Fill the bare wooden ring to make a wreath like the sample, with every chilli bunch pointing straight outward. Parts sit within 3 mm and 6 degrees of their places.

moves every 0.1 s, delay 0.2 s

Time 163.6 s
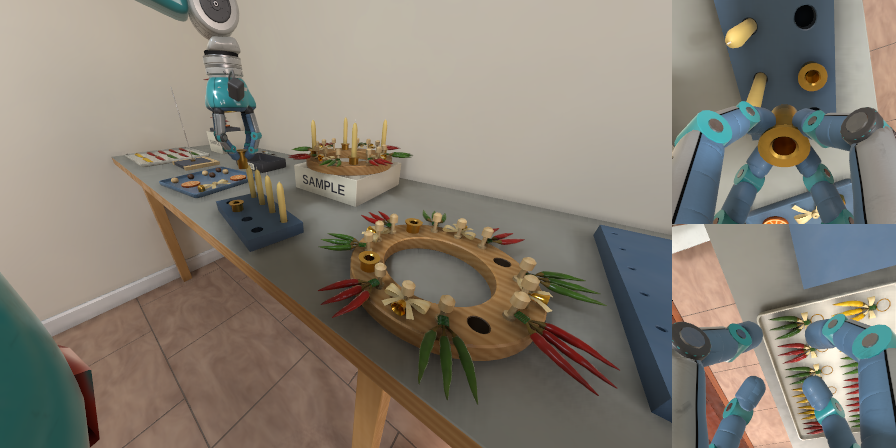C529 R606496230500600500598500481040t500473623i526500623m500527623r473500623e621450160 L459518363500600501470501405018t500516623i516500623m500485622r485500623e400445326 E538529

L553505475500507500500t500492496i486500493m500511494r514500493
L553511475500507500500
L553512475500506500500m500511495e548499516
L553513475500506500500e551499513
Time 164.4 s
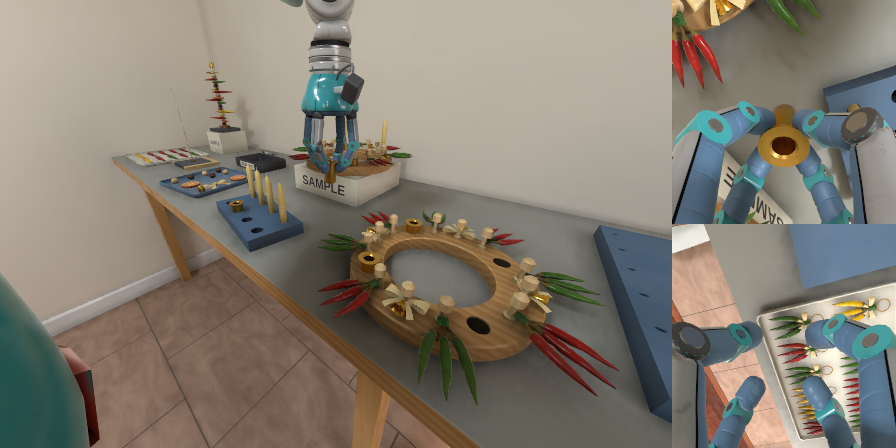C529 R605496230500600500598500481040t500473623i526500623m500527623r473500623e621450160 L506526341500600501452500412019t500517623i516500623m500484623r485500623e439443338 E538529

L553510475500506499500
L553509475500506499500
L553507475500507500500e554511486
L553505474500507500500e552509481
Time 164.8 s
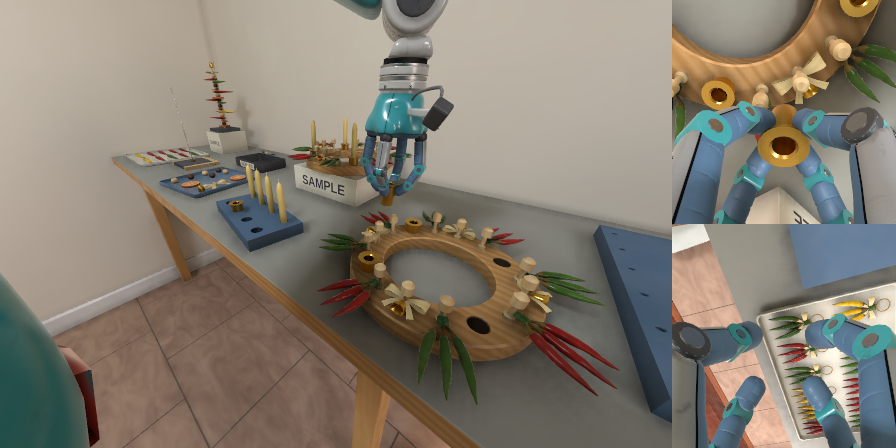C529 R605496230500600500598500481040t500473623i526500623m500527623r473500623e621450160 L529531330500600501444501417019t500517623i516500623m500484623r485500623e463449336 E538529

L551505475501506499500
L547508477501505499500t500491496i485501493m501513494r515501493
L538511482500505500500t500490495i483501491m501514492r516501491
L530512486500504500500t500492496i486501493m501512494r514501493
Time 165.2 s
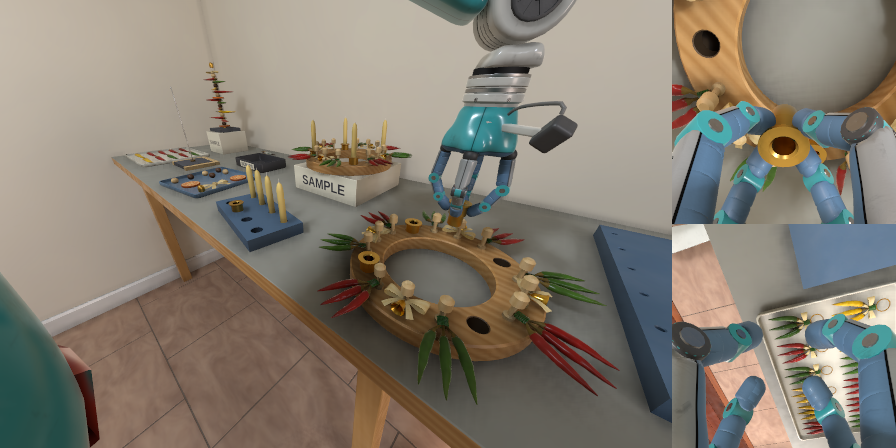C529 R605496230500600500598500481040t500473623i526500623m500527623r473500623e621450160 L549534321500600502437501422019t500517623i516500623m500484623r485500623e485454326 E538529

L518512491i486501493r514501493
L508511495500501499500i485501493m501511495
L502506498i485501493m501511495r514501493
hold
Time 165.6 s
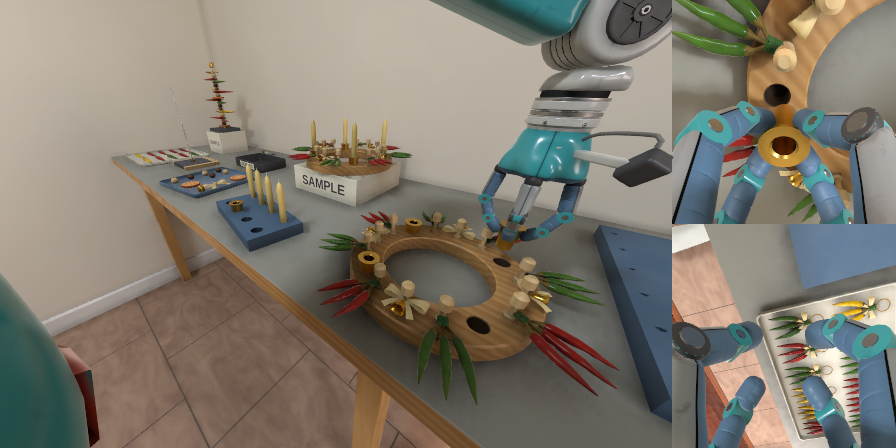C529 R605496230500600500598500481040t500473623i526500623m500527623r473500623e621450160 L561540315500600501433501425019t500517623i516500623m500485623r485500623e493461321 E538529

hold
L499502500502500499500
L499506499503500498500
L500507499502500498500
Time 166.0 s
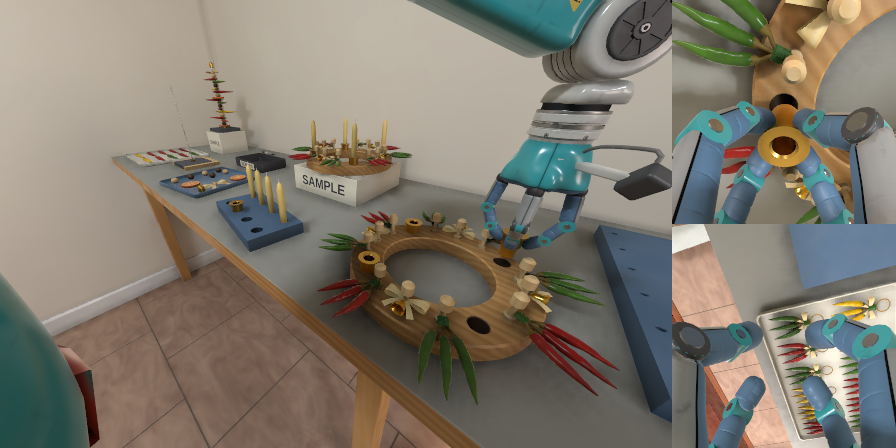C529 R605496230500600500598500481040t500473623i526500623m500527623r473500623e621450160 L561541315500600502433501426019t500517623i516500623m500484623r485500623e494462321 E538529

L500507499
L500508500
L499509500
L499508499
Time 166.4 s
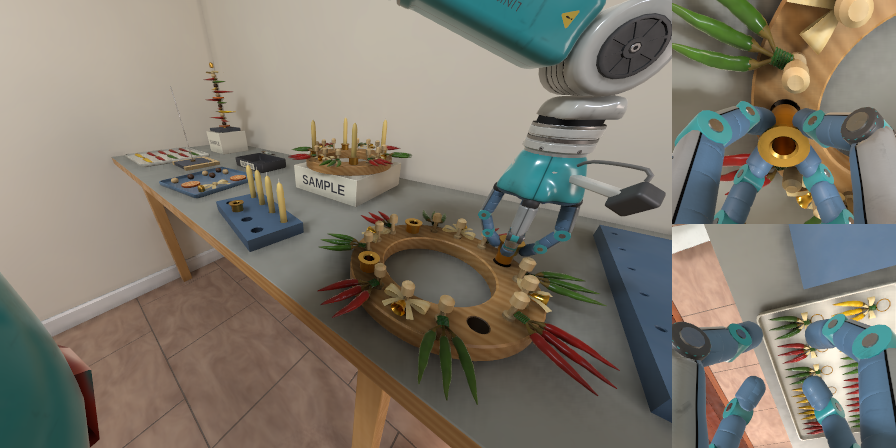C529 R605496230500600500598500481040t500473623i526500623m500527623r473500623e621450160 L561545315502600504433504426019t500517623i516500623m500484623r485500623e494463321 E538529

L500506499
hold
hold
L499498500
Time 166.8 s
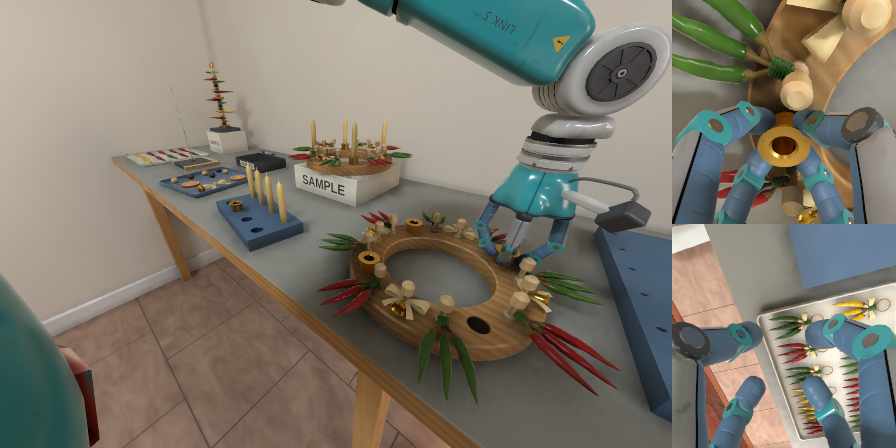C529 R605496230500600500598500481040t500473623i526500623m500527623r473500623e621450160 L561549315502600504433504426019t500517623i516500623m500484623r485500623e494466320 E538529

hold
Lt500494498i489501495m501509496r510501496
L500499499t500498500i496500499m500503499r504500499
Lt500501500i501500500m500499500r499500500
Lt500502500i502500500m500498500r498500500
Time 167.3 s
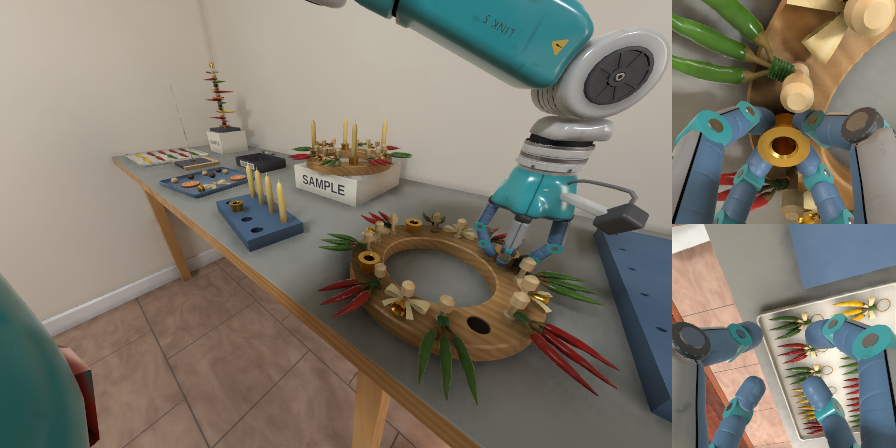C529 R605496230500600500598500481040t500473623i526500623m500527623r473500623e621450160 L561549315502600504433504426020t500517623i517500624m500484623r484500624e494466320 E538529

L499498500t500503499i503500499m500497499r497500499
L499497500t500504499i504500499m500496499r496500499
L499494499t500503500i504500500m500496500r496500500
L499480499t500506500i507500500m500493500r492500500
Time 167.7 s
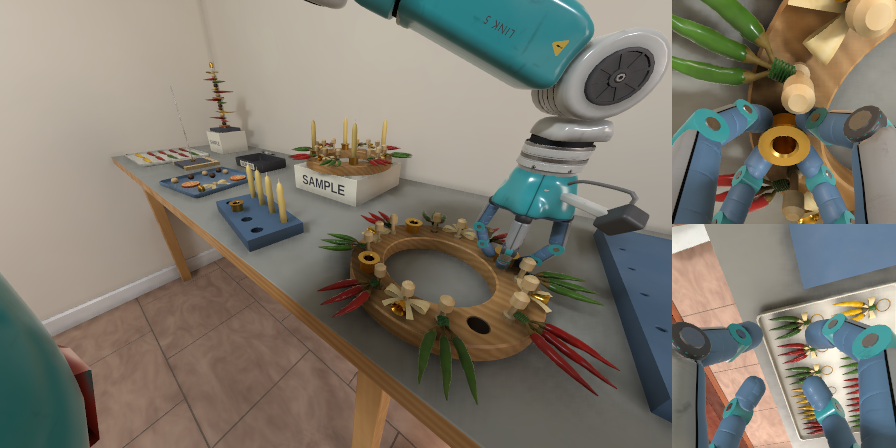C529 R605496230500600500598500481040t500473623i526500623m500527623r473500623e621450160 L561549315502600504433504426025t500520623i519500623m500482623r482500623e494465321 E538529

L497466500
L485463505500497500500m500495500
L471468511500494500500
L457475517500491500500e462473521
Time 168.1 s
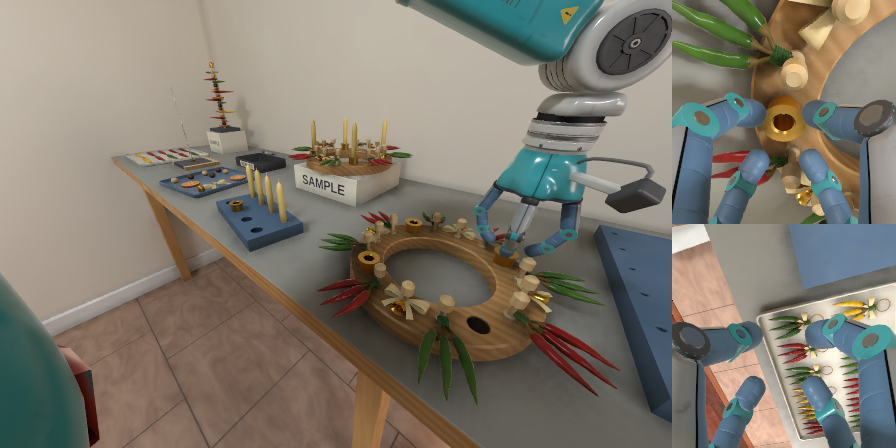C529 R605496230500600500598500481040t500473623i526500623m500527623r473500623e621450160 L560539316503600504434505425037t500526623i525500623m500475622r475500623e490458323 E538529

L448482520499489500500e454473521
L444488521499488500500e450480520
L443491522499488500500e448485517
L443492522499488500500
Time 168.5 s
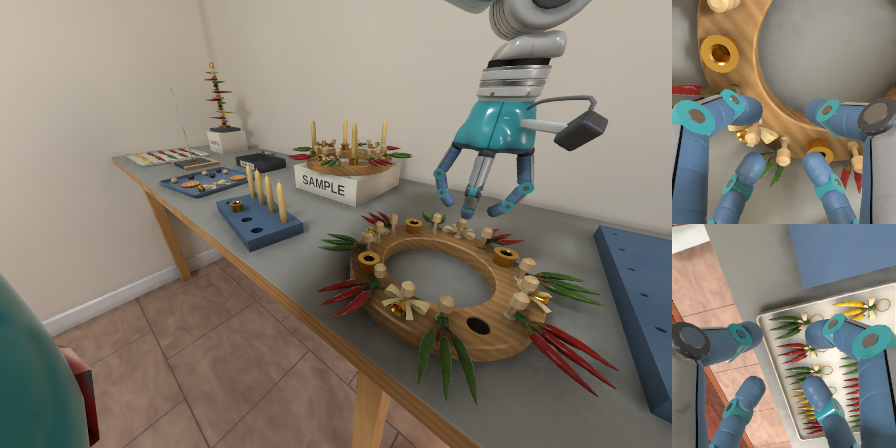C529 R606497230500600500598500481040t500473623i526500623m500527623r473500623e621450160 L541530323502600504445504417040t500527623i527500623m500473623r473500623e471447332 E538529

L444492522500488500500
L444493522500488501500
L444492522499488501500
L443492522499488501500
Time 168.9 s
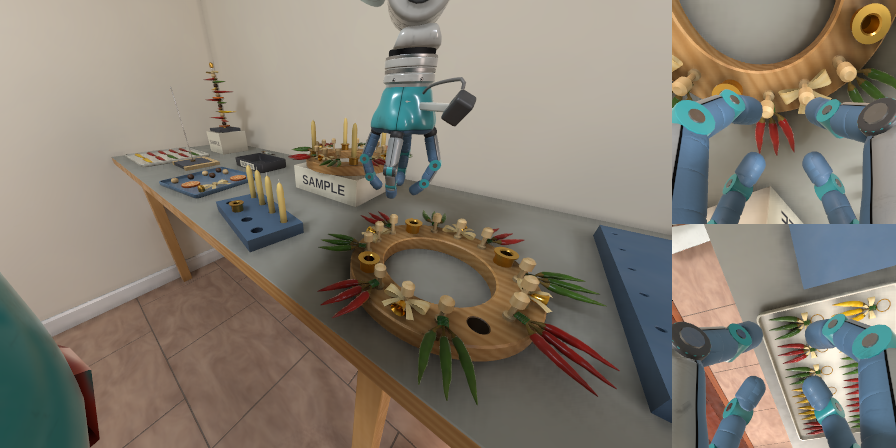C529 R605496230500600500598500481040t500473623i526500623m500527623r473500623e621450160 L516527333502600503461504408040t500527623i527500623m500473623r473500623e447442337 E538529

L444491522499488500500e445496493
L444489521499488500500e447496488
L445487521499488501500
L444492521499488501500
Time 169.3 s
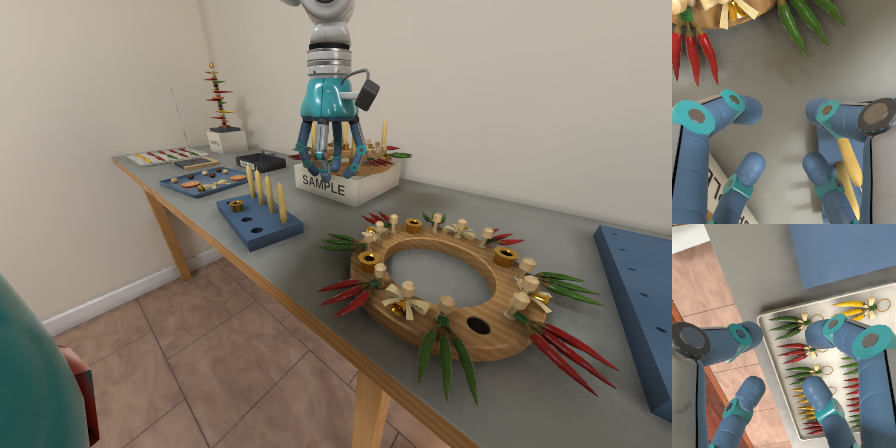C529 R606497230500600500598500481040t500473623i526500623m500527623r473500623e622450160 L492524343502600502479502402040t500527623i527500623m500473623r473500623e422441334 E538529

L444497522499488500500
L444504522500488500500
L446510521500488501500
L451519519499489501500
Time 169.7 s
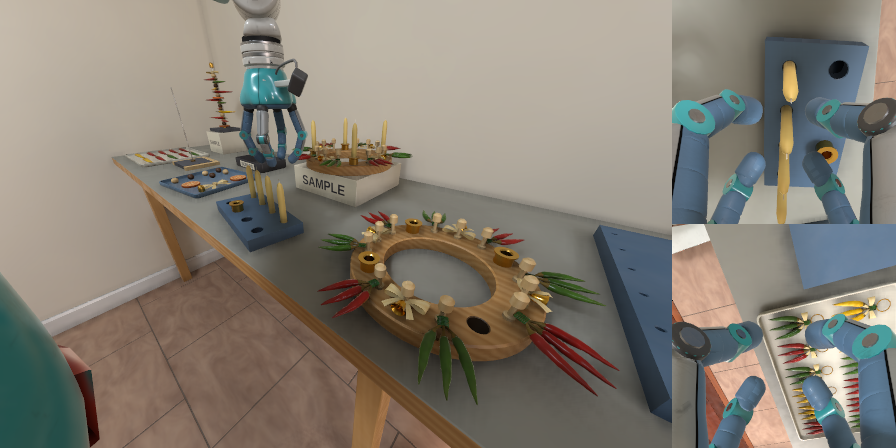C529 R605496230500600500598500481040t500473623i526500623m500527623r473500623e622450160 L467522353501600501497501400040t500527623i527500623m500473623r473500623e401444327 E538529

L459527517499491500500
L473531511500495500500
L486531505500497501500e505503505
L496524501
